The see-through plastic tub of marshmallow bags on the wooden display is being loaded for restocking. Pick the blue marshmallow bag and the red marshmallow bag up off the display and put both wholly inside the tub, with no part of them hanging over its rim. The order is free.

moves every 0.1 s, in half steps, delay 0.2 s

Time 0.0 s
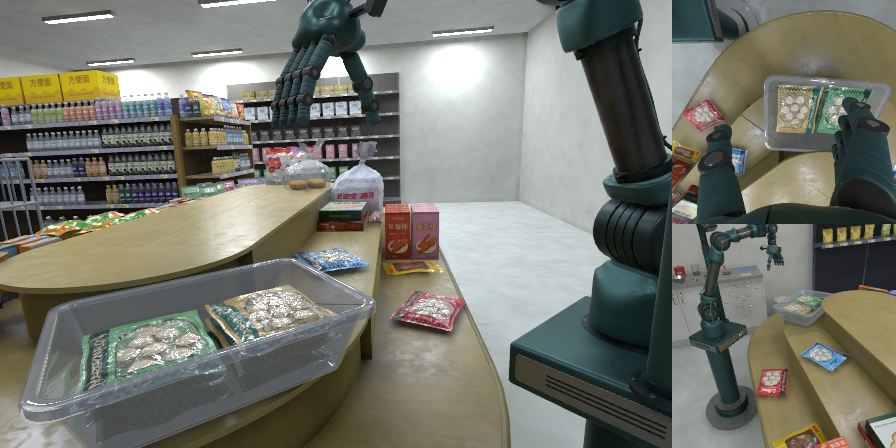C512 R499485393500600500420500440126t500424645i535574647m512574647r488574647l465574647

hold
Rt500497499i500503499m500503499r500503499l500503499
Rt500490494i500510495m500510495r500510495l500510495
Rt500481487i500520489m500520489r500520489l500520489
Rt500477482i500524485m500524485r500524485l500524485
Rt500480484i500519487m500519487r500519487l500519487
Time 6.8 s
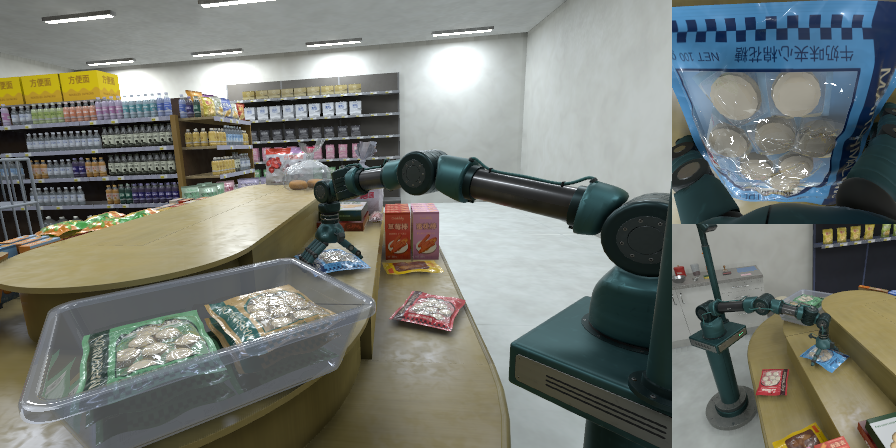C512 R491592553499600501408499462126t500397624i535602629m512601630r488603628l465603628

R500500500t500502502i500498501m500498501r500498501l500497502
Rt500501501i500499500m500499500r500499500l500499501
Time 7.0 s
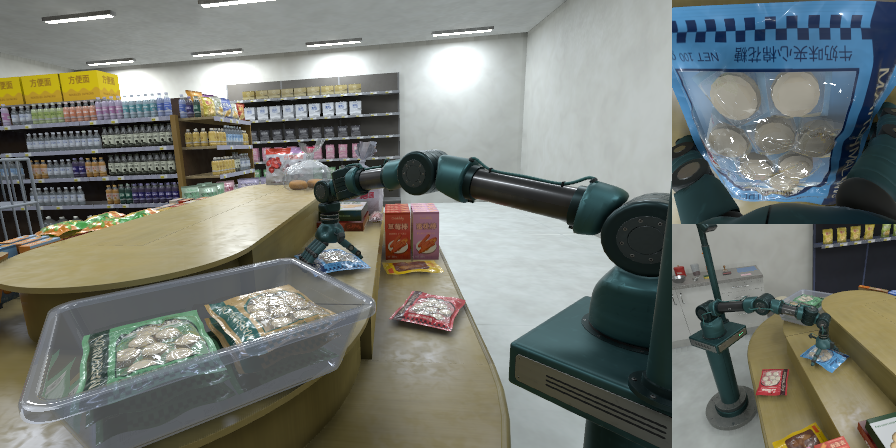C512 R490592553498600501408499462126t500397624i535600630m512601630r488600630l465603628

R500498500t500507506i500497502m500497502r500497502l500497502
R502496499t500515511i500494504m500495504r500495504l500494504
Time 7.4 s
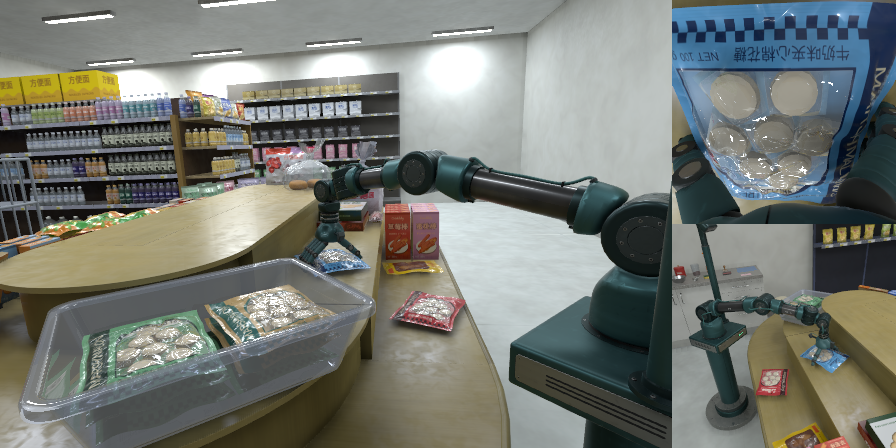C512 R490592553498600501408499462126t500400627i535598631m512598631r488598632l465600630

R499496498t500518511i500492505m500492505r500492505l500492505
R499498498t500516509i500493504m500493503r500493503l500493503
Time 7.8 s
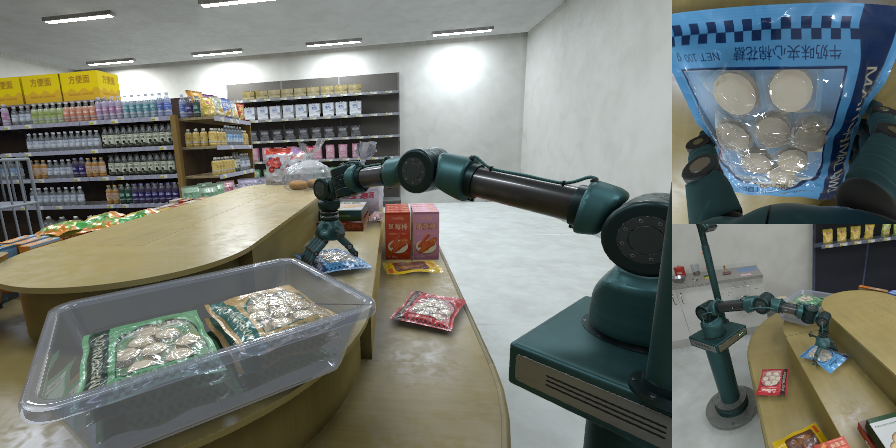C512 R491590553499600502407500462126t500412636i535591636m512590637r488590637l465592636

R498498501t500518508r500492504
R500500500t500516507i500494503l500495503
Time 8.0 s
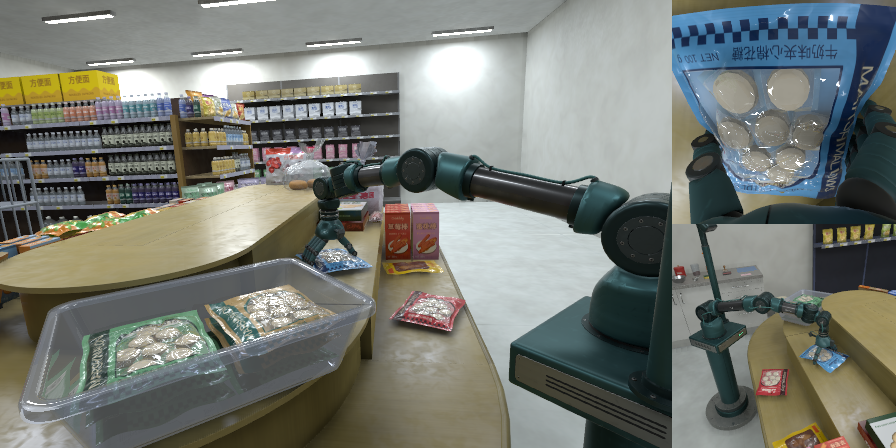C512 R491590553499600502408500462126t500417639i535586638m512586639r488585639l465587638

R500500500t500517506i500493503m500495503r500495503l500495503
R500500500t500517506i500493503m500495503r500494503l500494503
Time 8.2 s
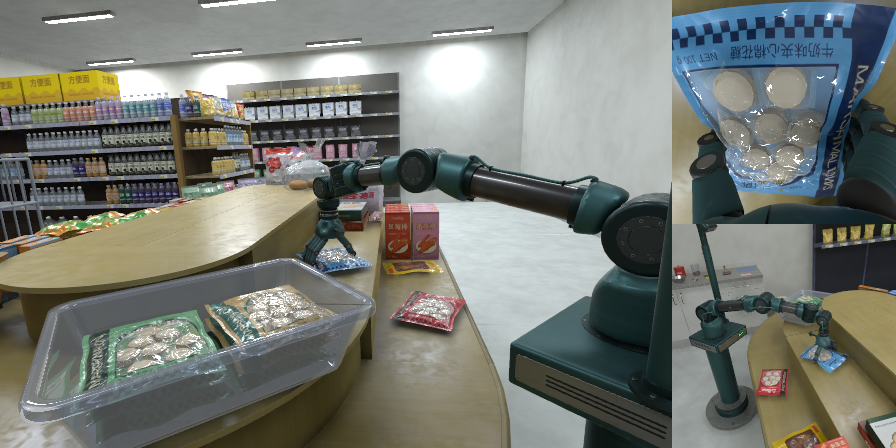C512 R491589553500600502407501462126t500423642i535581642m512579642r488579642l465581641

R497500499t500521507i500489505m500490505r500490505l500490505
R497498499t500528508i500482507m500483506r500483506l500483508
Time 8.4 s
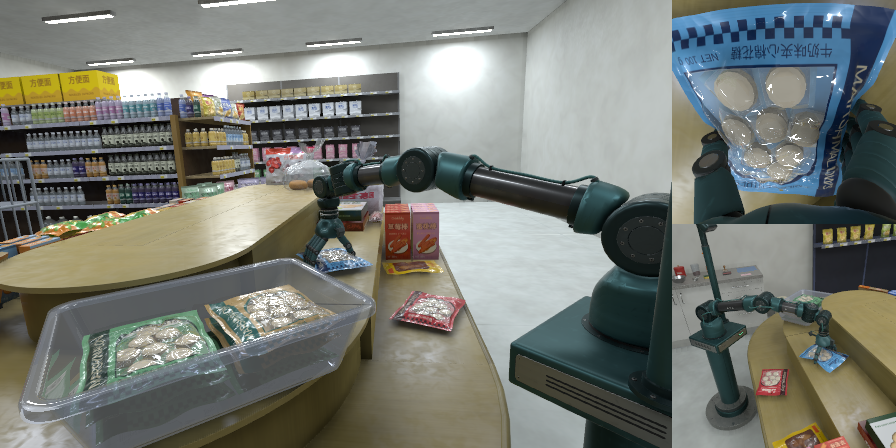C512 R491588553500600502407501462126t500425643i535579642m512578643r488578643l465580642

Rt500527505i500483505m500484504r500484504l500484506
Rt500523504i500488503m500489503
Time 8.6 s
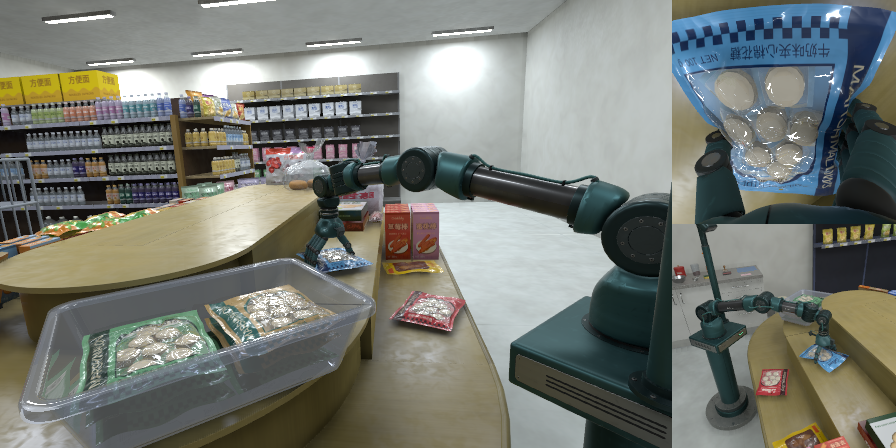C512 R491588553500600502407501462124t500430646i535573645m512573646r488572646l465574645

R498506501
Rt500515501m500497500
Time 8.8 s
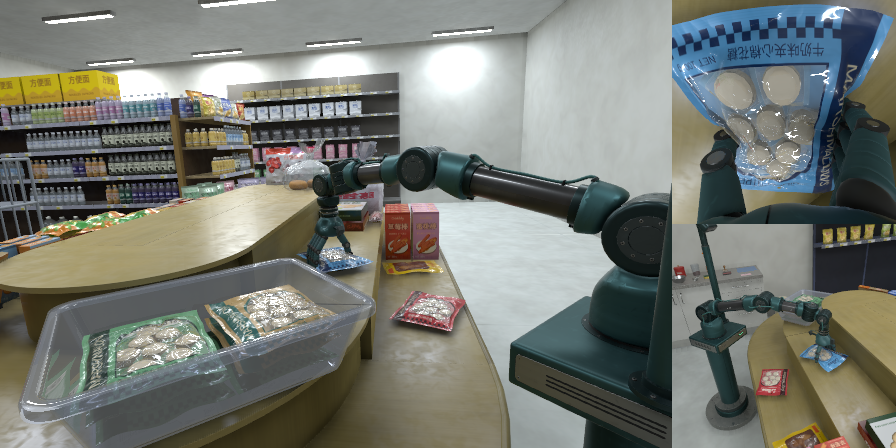C512 R491587553500600502407501462106t500438648i535564648m512562648r488562649l465565649

Rt500511500i500497500m500499499r500499500l500498500
Rt500506500i500498500l500499500
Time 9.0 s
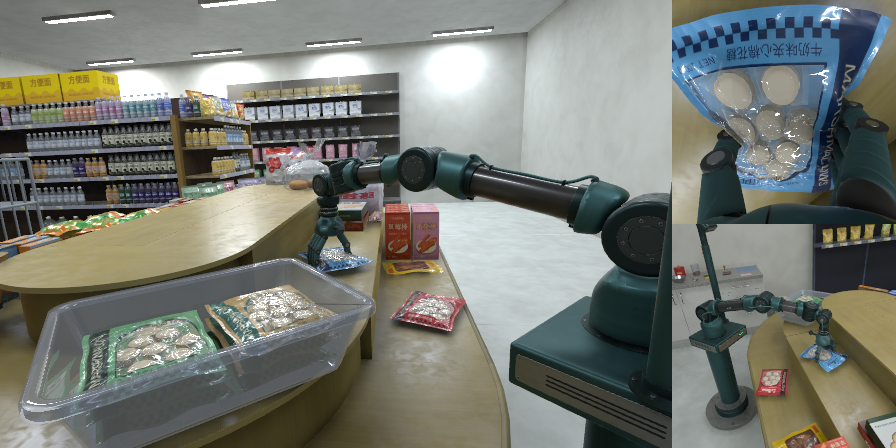C512 R491587553500600502407501462102t500440649i535562649m512561649r488560649l465563649

Rt500503499i500498499r500500499l500499499
Rt500501498m500500499
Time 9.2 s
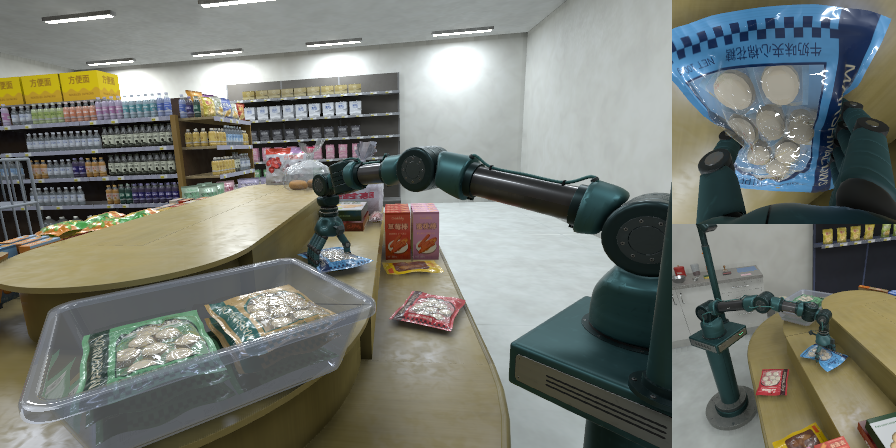C512 R491587553500600502407501462100t500441648i535562648m512560648r488560649l465563649

R500498500t500510500i500494500m500496500r500496500l500495500
R502482499t500522500i500489501m500491501r500491501l500490501
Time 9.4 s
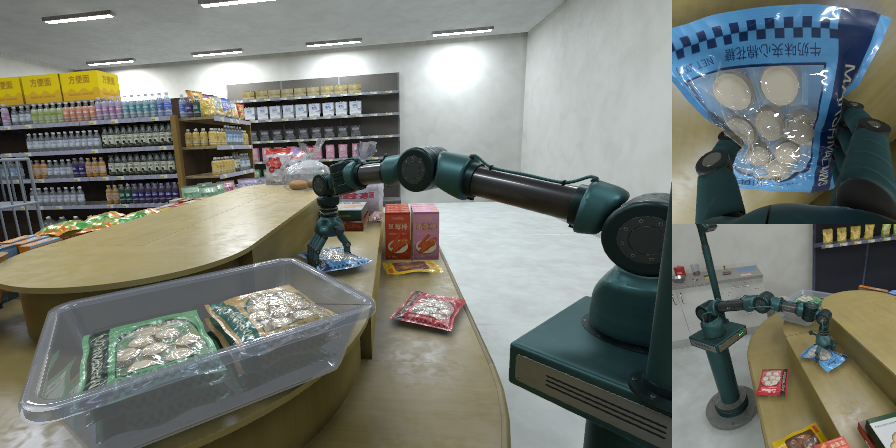C512 R491587552500600502408500462102t500441647i535562648m512560648r488560648l465563648

R501462493t500524500i500489501m500490501r500490501l500489501
R501444486t500519499i500491500r500492500
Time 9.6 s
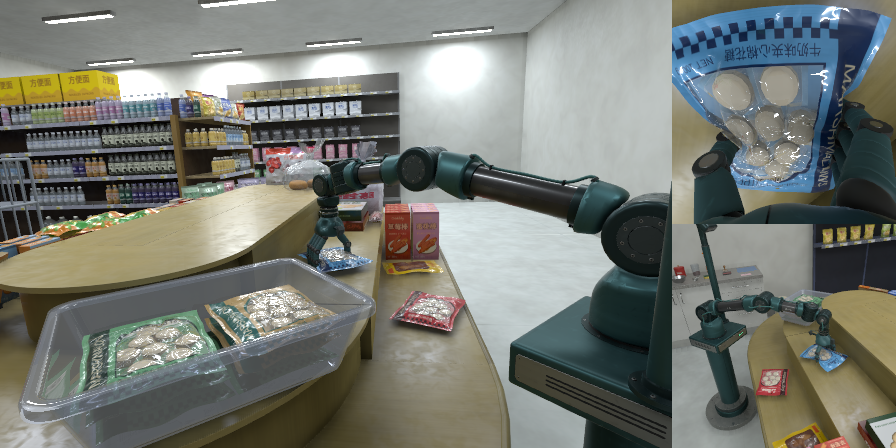C512 R491587552500600501408500462099t500442647i535560647m512559648r488559648l465562648

R501430468t500511499m500496500l500494500
R503422451t500503499m500498499r500497499
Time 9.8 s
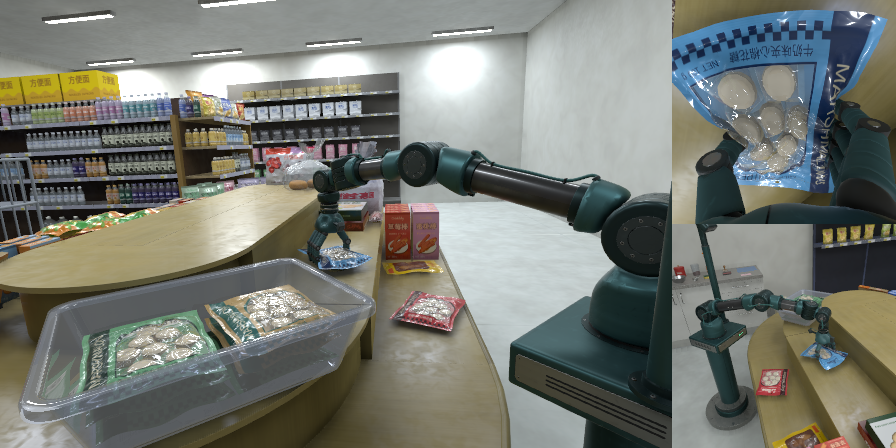C512 R491583552499600501407500462082t500453647i535555648m512553648r488554648l465556648

R503418430t500499499l500497499
R505420417t500497498
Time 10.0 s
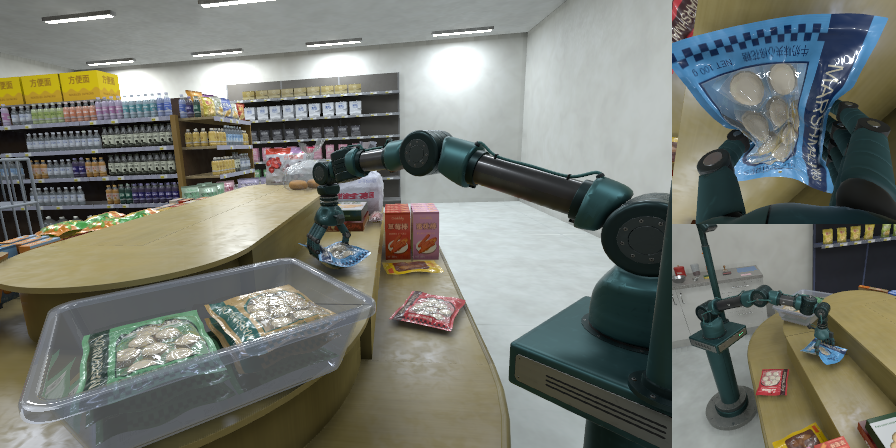C512 R491576548499600502408499462077t500456647i535553647m512551648r488551648l465554648

R503426405t500498498i500497499m500499499r500498499l500498499
R502432399t500498498
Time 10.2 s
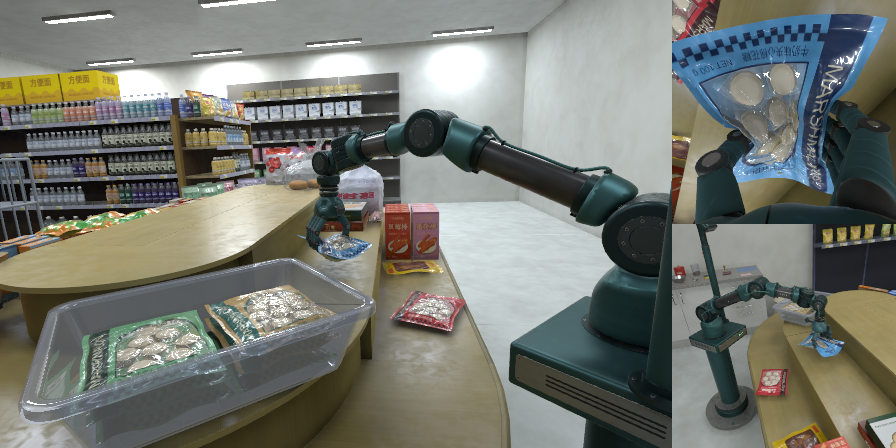C512 R491568541499600502408499462079t500453646i535552647m512550648r488551647l465553648

R497440394t500499499
R495444391498498501500i500497500m500499500l500498500
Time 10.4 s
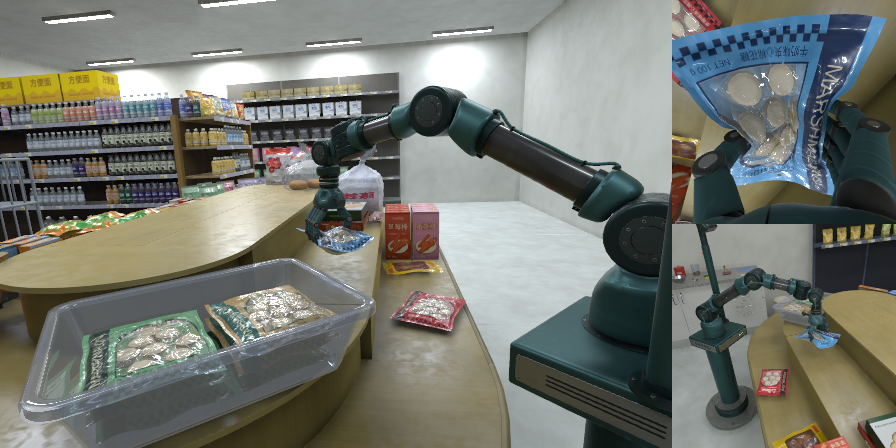C512 R492561531498600502408499462081t500450645i535551647m512550647r488550647l465553647

R490450389499498503500t500501500
R486454391498496505500t500501500
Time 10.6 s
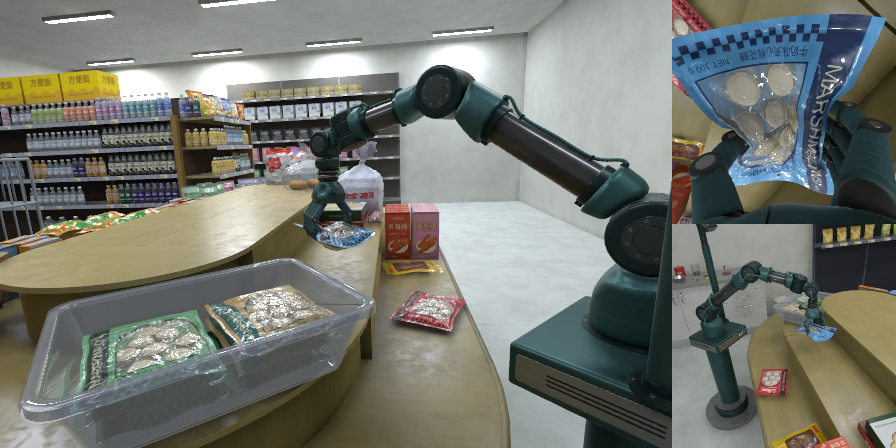C512 R491555521498600502408499462083t500448645i535551646m512549647r488550647l465552647

R478456389498496505500t500501500
R472460390498496505500t500501500i500498500
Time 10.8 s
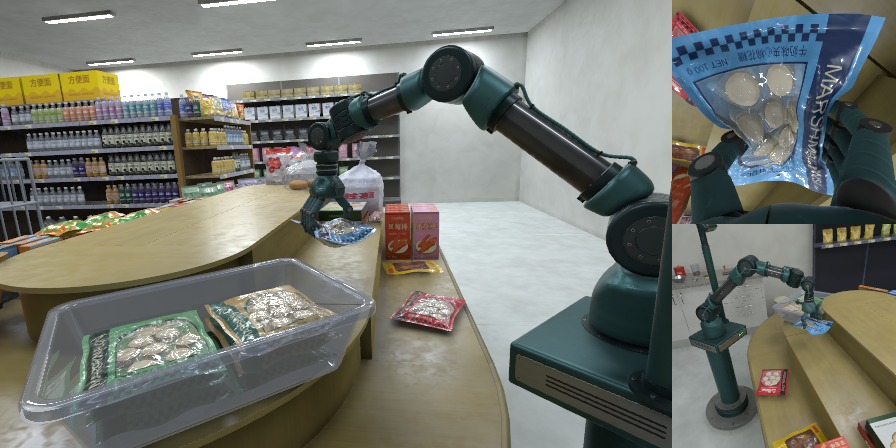C512 R490550510497600502408498461084t500447644i535551646m512549647r488550647l465552647

R461468391499496507500t500501500
R453472393498496508500
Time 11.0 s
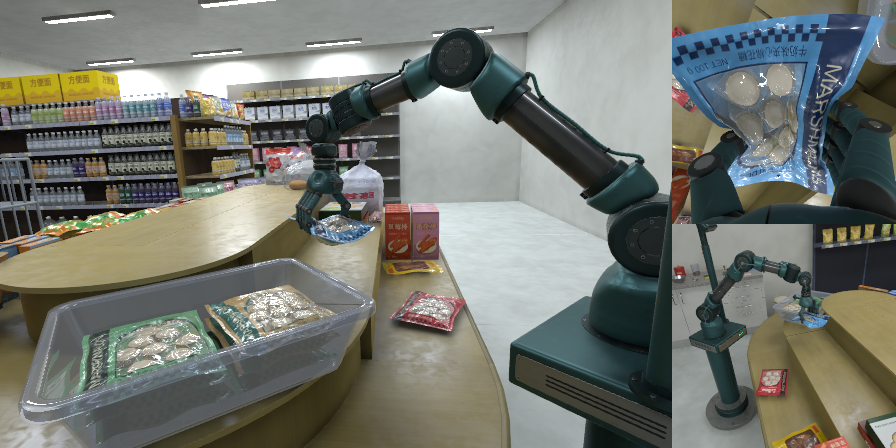C512 R488546499495600502409496460084t500447644i535551646m512549647r488550647l465552647

R445476395498494508500
R442478397499494507500
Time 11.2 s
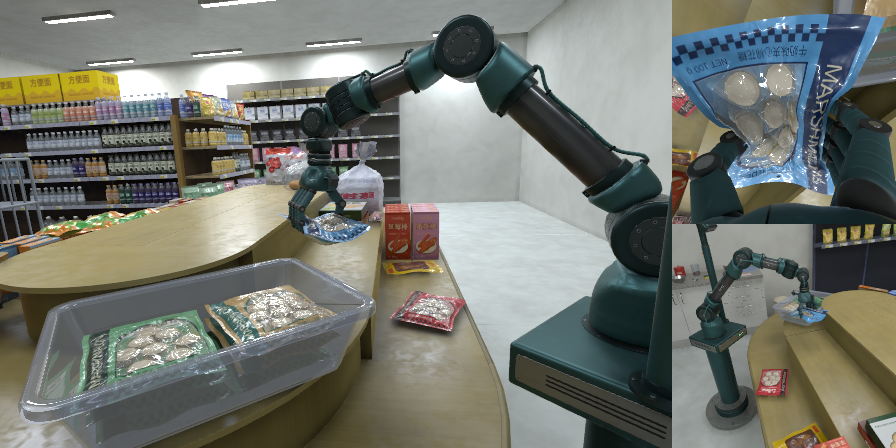C512 R484543488492600502409494458085t500446644i535551646m512549647r488550647l465552647

R440484398499494507500
R437486397498496508500
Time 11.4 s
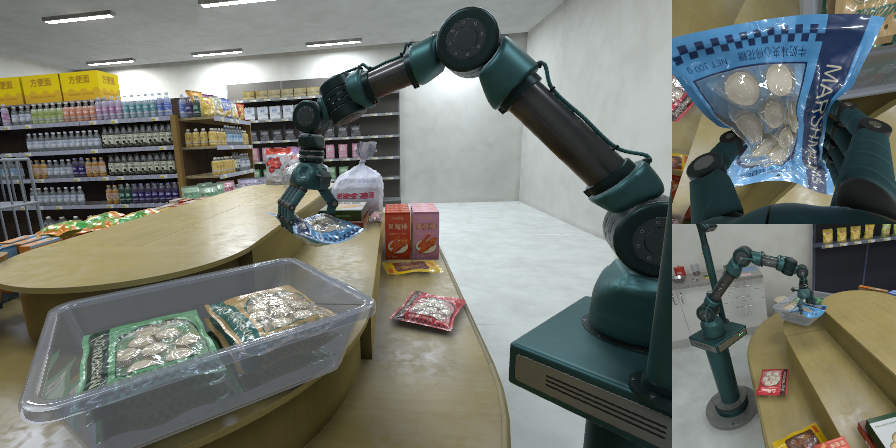C512 R479541478490599501410491457085t500446644i535551646m512549647r488550647l465552647

R436492398498496508500
R436494398499494510500
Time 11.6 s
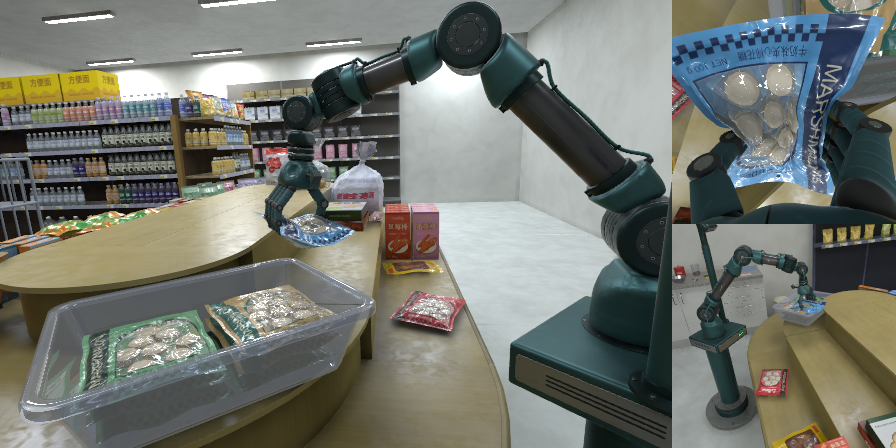C512 R474539470488599501411490455085t500446644i535551646m512549647r488550647l465552647

R438500399500494509500
R436502398500494509500
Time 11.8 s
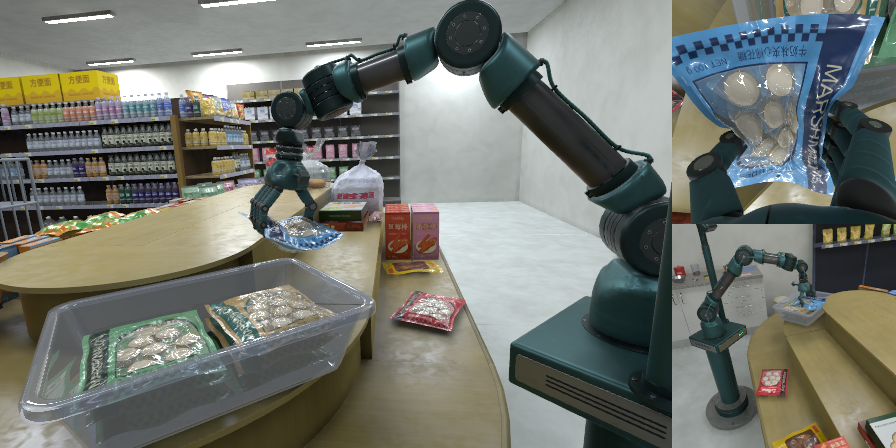C512 R466538457485599500412487454085t500446644i535551646m512549647r488550647l465552647

R436508398499494507500
R434508399498496508500
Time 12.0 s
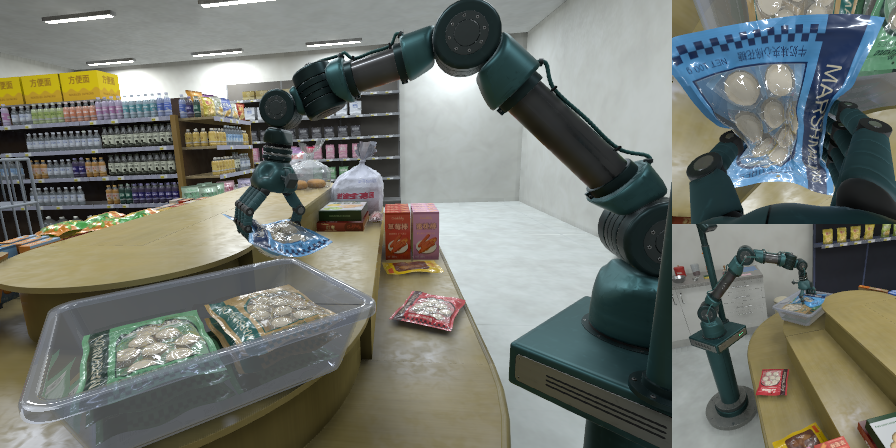C512 R460538447482598500414484452085t500446644i535551646m512549647r488550647l465552647

R436512398498496508500
R436514398499496507500
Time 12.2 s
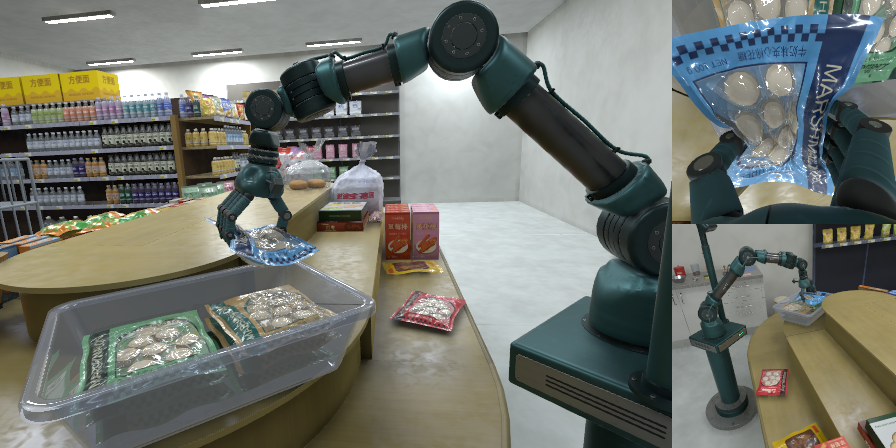C512 R454539437480598499415482450085t500446644i535551646m512549647r488550647l465552647

R437520400499494507500
R434522399499496507500
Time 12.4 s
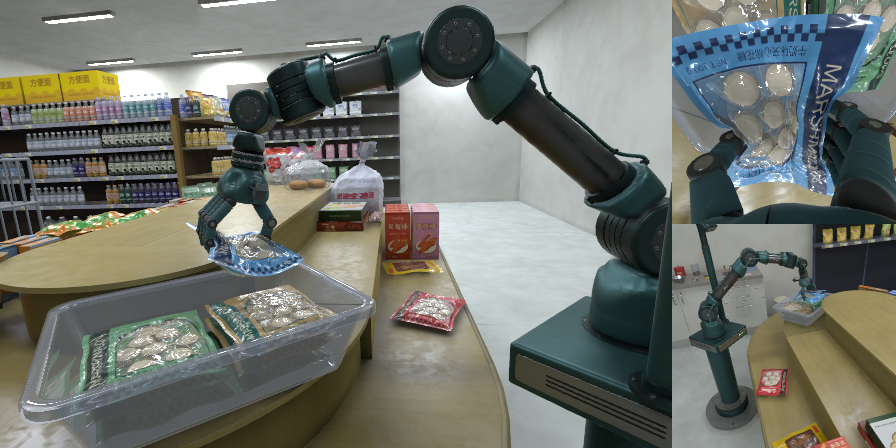C512 R447540427477597498416479450085t500446644i535551646m512549647r488550647l465552647

R436528403499496507500
R436534403
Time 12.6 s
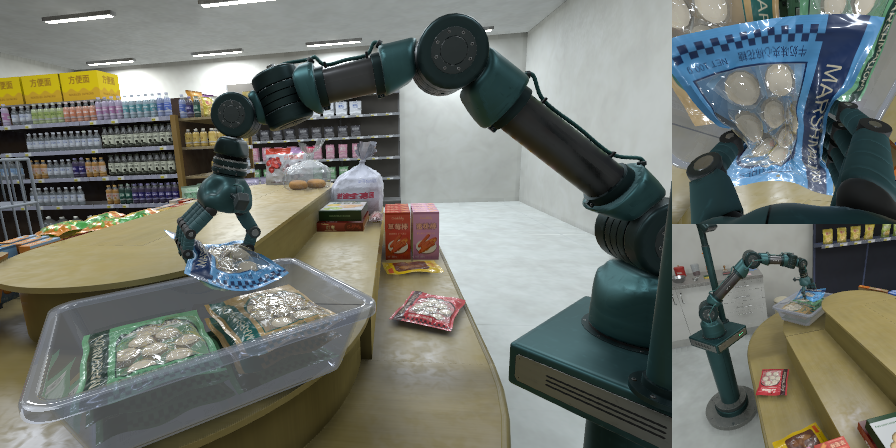C512 R441542417475597498418478448085t500446644i535551646m512549647r488550647l465552647

R441540412
R447546420
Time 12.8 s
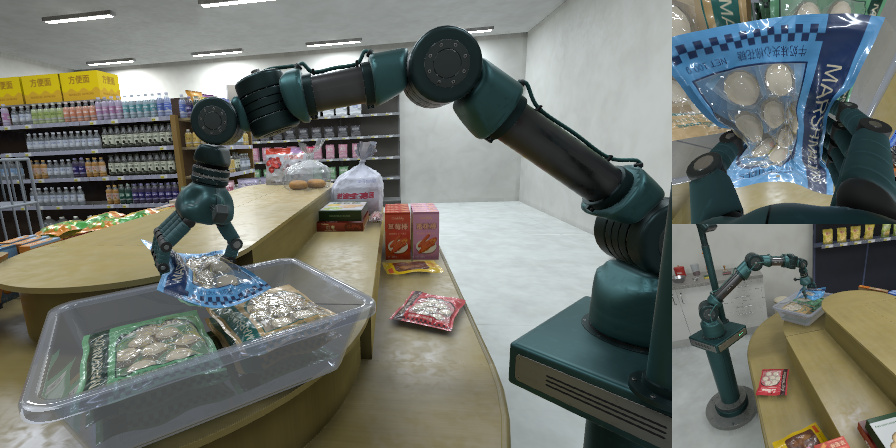C512 R435545407473596498418476447085t500446644i535551646m512549647r488550647l465552647

R457552434
R470554453
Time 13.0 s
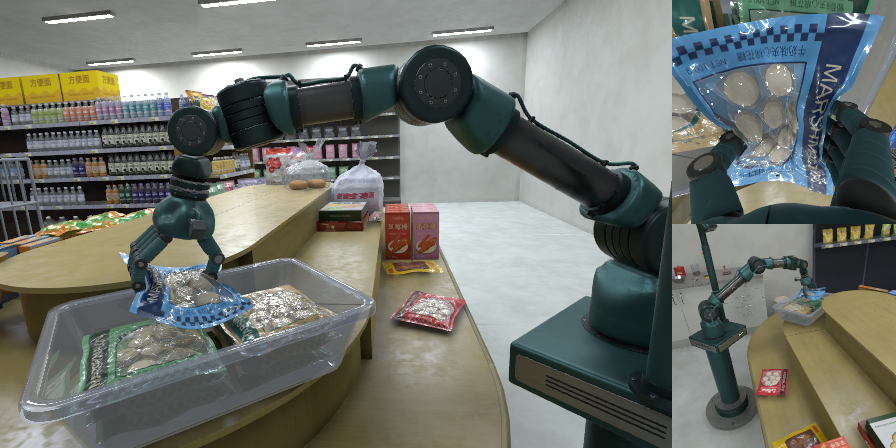C512 R429549398473596497419476447085t500446644i535551646m512549647r488550647l465552647

R479550470
R489542483t500502500
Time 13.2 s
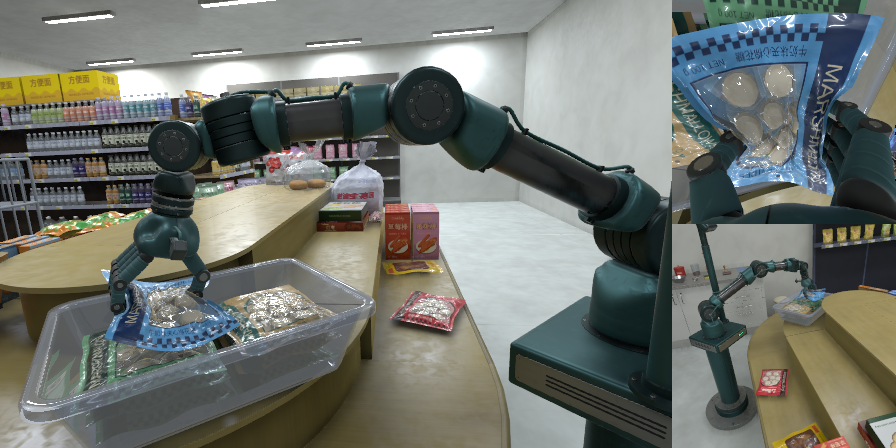C512 R425555392473596498419476447085t500446644i535551646m512549647r488550647l465552647

R494528494
R500514500
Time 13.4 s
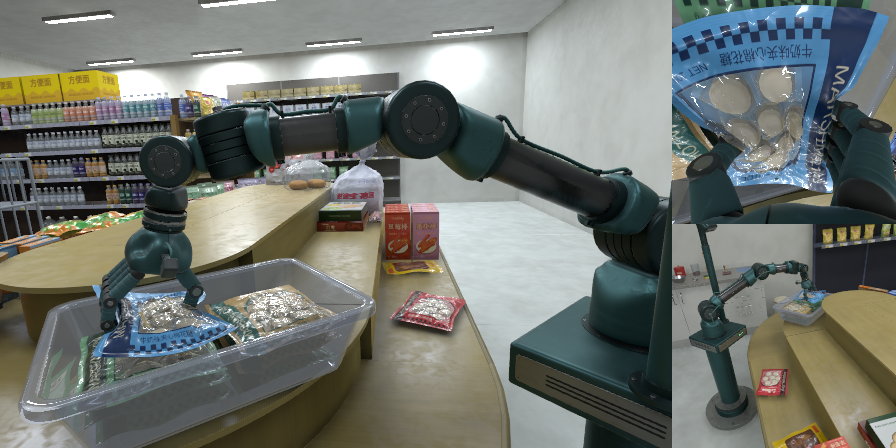C512 R423559390473596497419476447086t500445644i535551646m512549647r488550647l465552647

hold
hold
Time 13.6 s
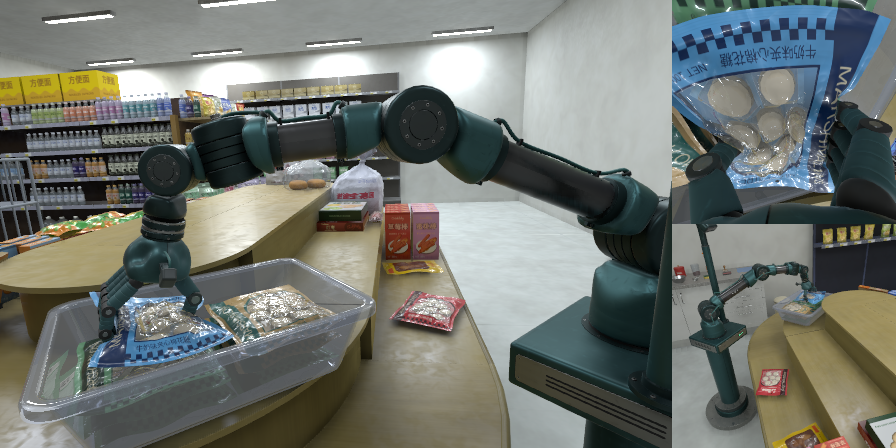C512 R423562389473596497419476447087t500445644i535551646m512549647r488550647l465552647

hold
hold
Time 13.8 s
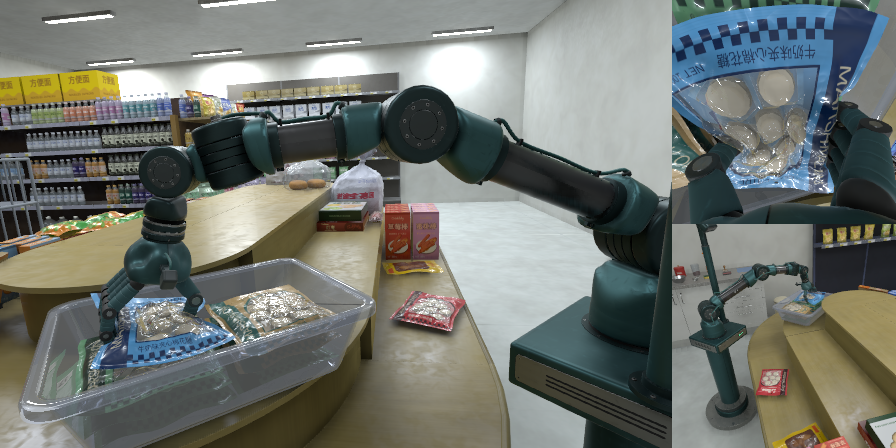C512 R423562389473596497419476447087t500444644i535551646m512549647r488550647l465552647

hold
hold
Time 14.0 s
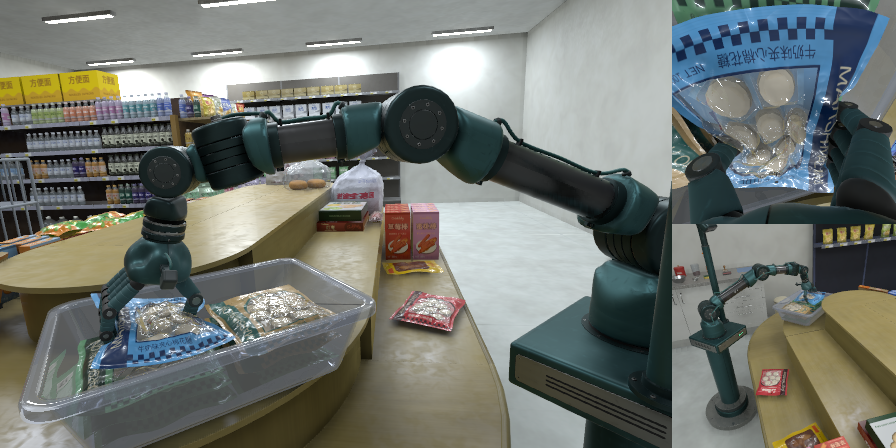C512 R423562389473596497419476447087t500444644i535551646m512549647r488550646l465552647

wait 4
R497504499t500499501i500502500m500504500r500503500l500503500
Rt500485501i500515500m500517499r500515500l500515499
R501506502t500474497i500529496m500530495r500530496l500527495
R504504503t500475495i500524495r500525495
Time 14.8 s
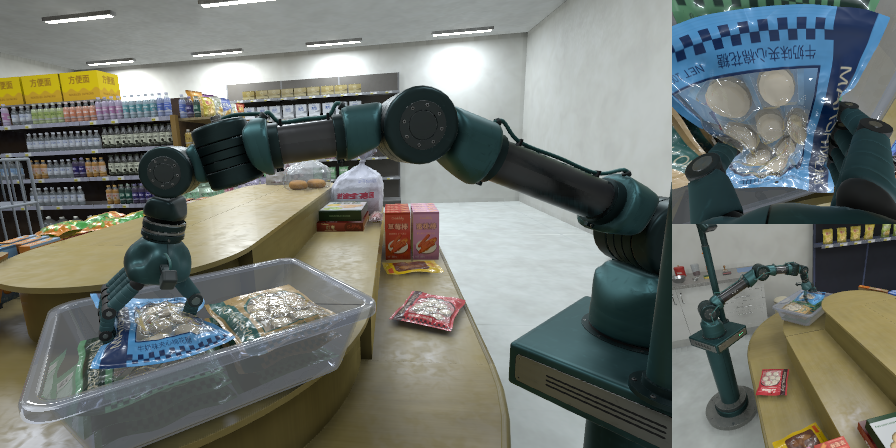C512 R423562389473596497419476447091t500443644i535553646m512552647r488552647l465555647

R505502504t500479492i500519494m500517495r500518494l500518494
R504500503t500485492m500509497r500509497
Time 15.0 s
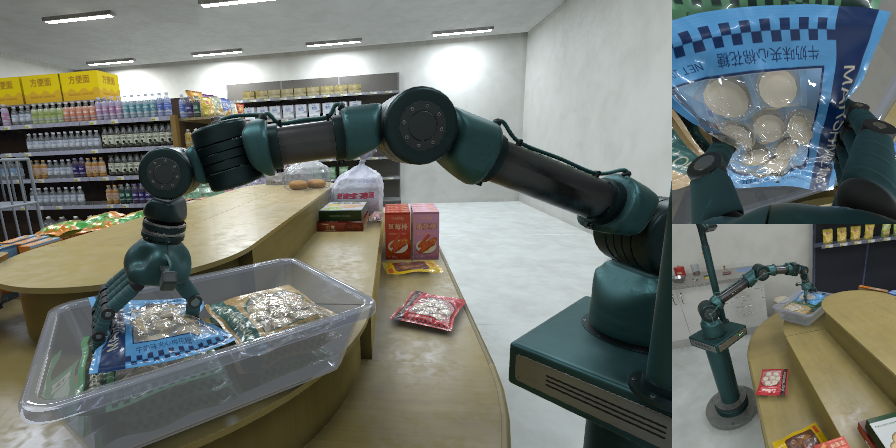C512 R423562389473596497419476447114t500433644i535566646m512565646r488565646l465567646

R506498503t500490494i500504498r500505498l500505498
R506498503t500496498m500503499l500501500
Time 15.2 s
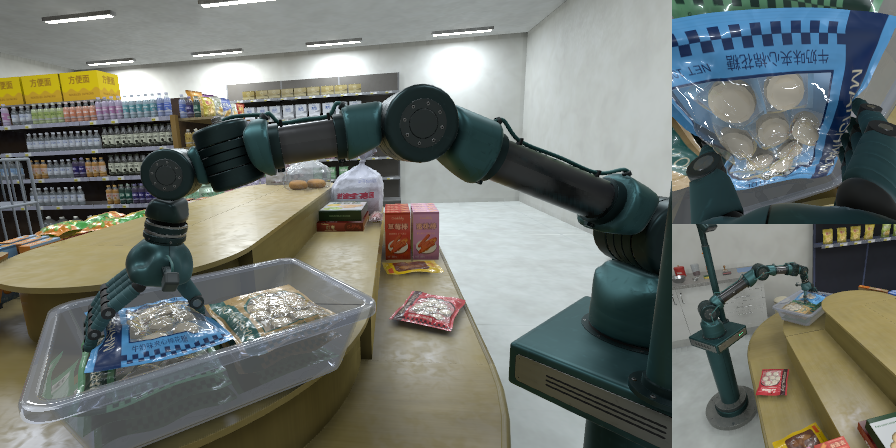C512 R423563390473596497419476447126t500418640i535582642m512580642r488581642l465582641

Rt500499500
Rt500501501
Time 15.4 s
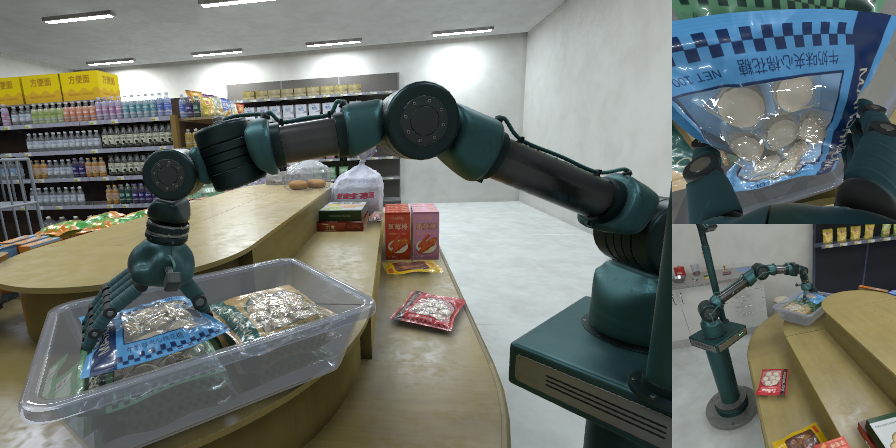C512 R424563390473596497419476447126t500413637i535584641m512583641r488584641l465585640

hold
hold
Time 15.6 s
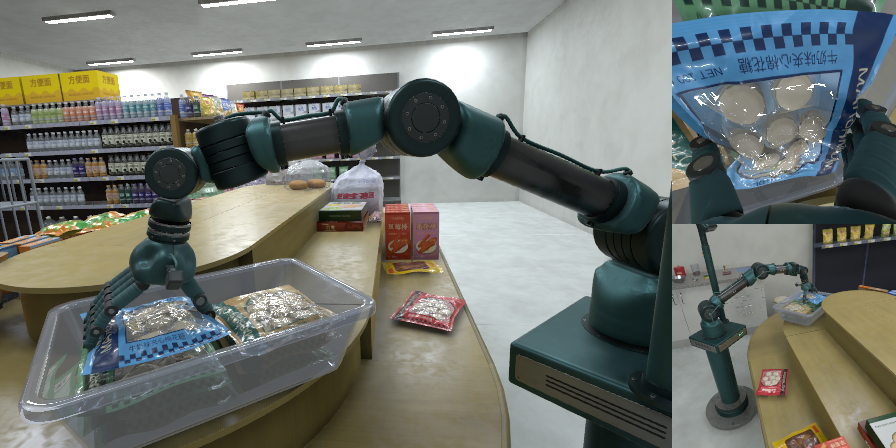C512 R424562390473596497419476447126t500412637i535584640m512584641r488584641l465585640

hold
hold
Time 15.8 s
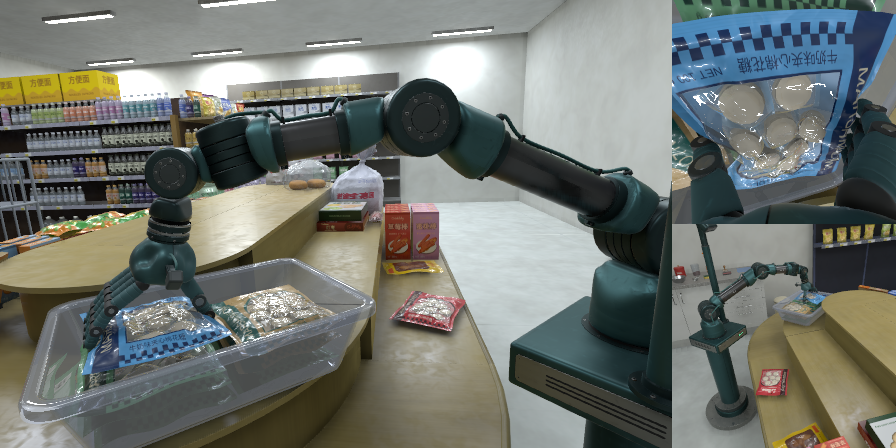C512 R424562390473596497419476447126t500413637i535584640m512584641r488584641l465584641

R505480504i500501500m500501499r500501499l500501499
R512458509t500498499i500503499m500502498r500503498l500502498
R529438523t500498498i500503498m500503498l500503498
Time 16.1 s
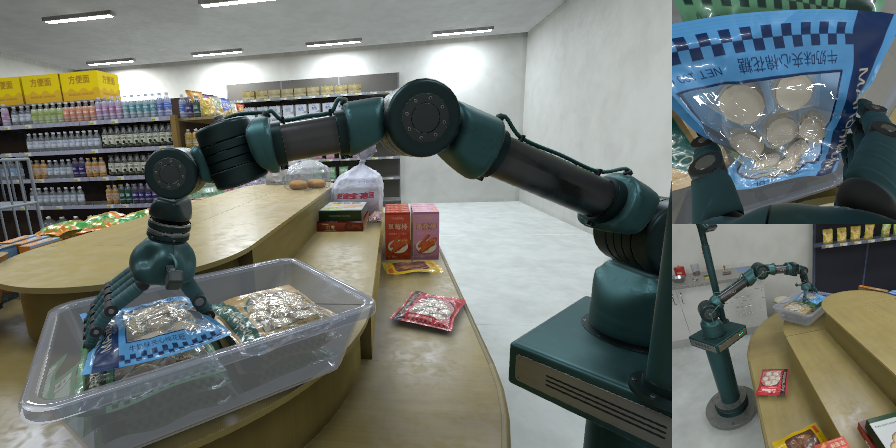C512 R424562390473596497419476447126t500413638i535584640m512584641r488584641l465584641

R548436538t500498499m500502499l500502499
R566438555500504500500t500495497i500504497m500504497r500504497l500504497
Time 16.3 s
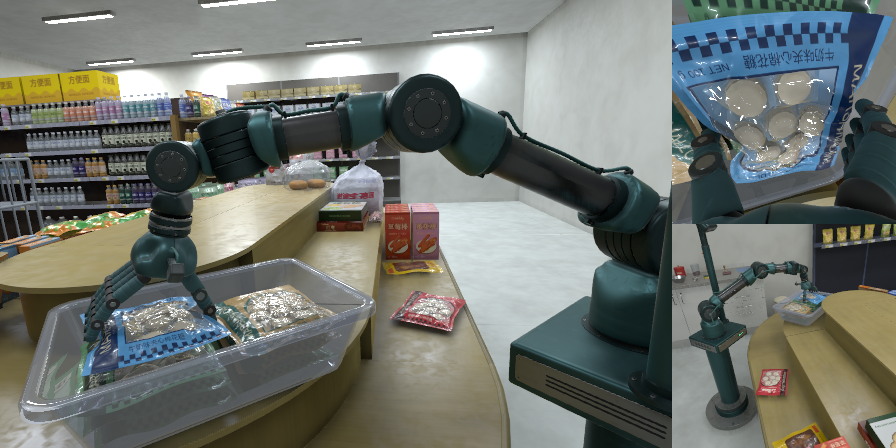C512 R425560391473596497419476447126t500413638i535585640m512585640r488584640l465585640

R578448564499506498500t500498499i500502499m500502499r500502499l500502499
R587460571498510496500t500496496i500504496m500504496r500505496l500504496
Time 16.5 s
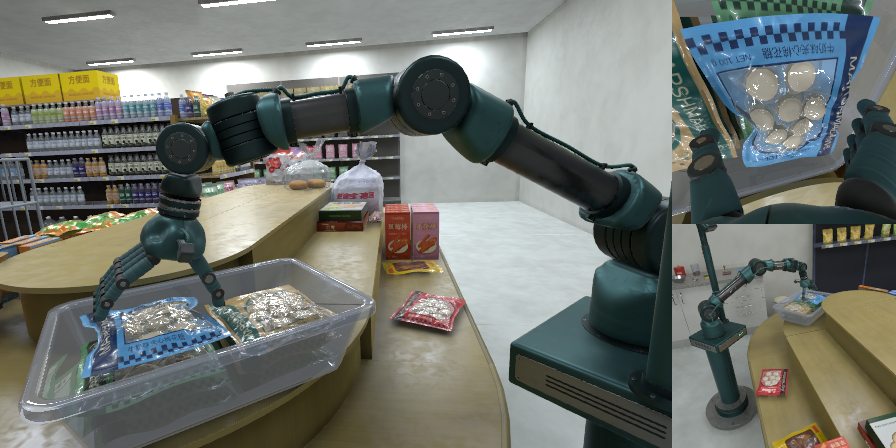C512 R429553395473596497419475447126t500412637i535587639m512587639r488586639l465587639

R591468576497514495500t500501500i500499500m500499500r500499500l500499500
R592478577499518494500t500497497i500502498m500502498r500502498l500502498
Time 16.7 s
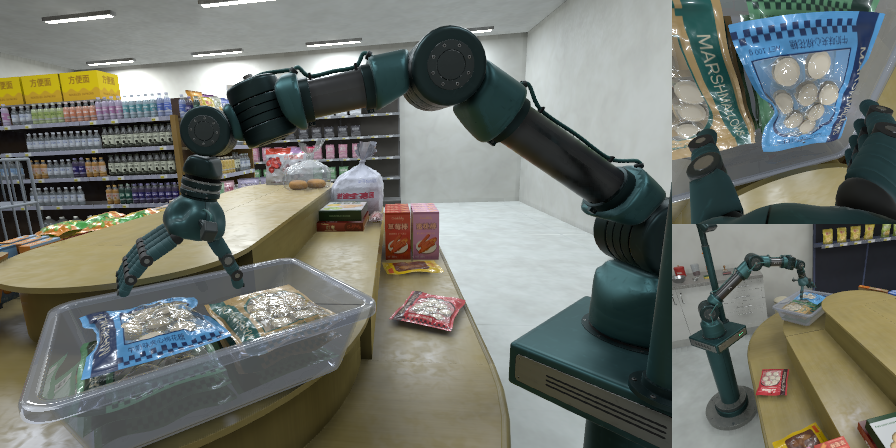C512 R437547401472596498418475449126t500410636i535589638m512588638r488588638l465588638

R591486576499518494500t500497498i500502499
R593494575499518494500t500494495i500506496m500506496r500506496l500506496
